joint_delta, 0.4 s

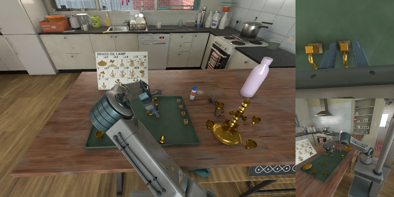R joints -56 55 -57 92 17 57 90, 588 86 936, 2 -48 -88, -100 -4 -1, 30. Torso joints 522. Base. Camera 8 150 1543, 76 0 -65, -1 -100 0

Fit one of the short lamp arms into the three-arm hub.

R500500500500500500500470 B500500500
